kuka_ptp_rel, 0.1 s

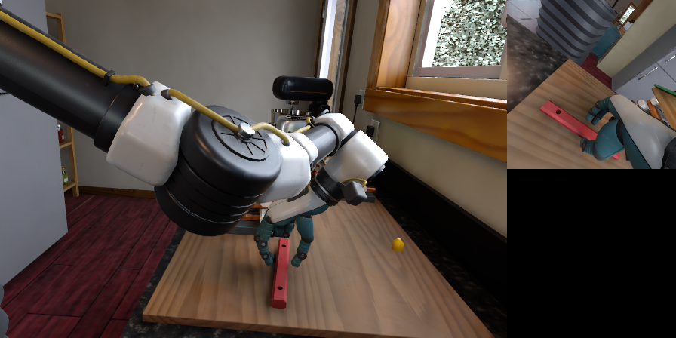R joints 14 58 70 92 -106 -105, 331 -518 45, 0 3 -100, -9 100 3, 32, tips 15 23 124, 24 70 125, 6 70 126, -10 40 66, -21 39 60. Torso joints 460. Base. Camera -210 -561 366, 94 19 -28, 21 -97 6

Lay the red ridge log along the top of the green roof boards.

PTP_REL {A1 0.55, A2 -0.88, A3 -0.87, A4 -1.45, A5 -0.18, A6 -0.57}
GRIP(32.1)
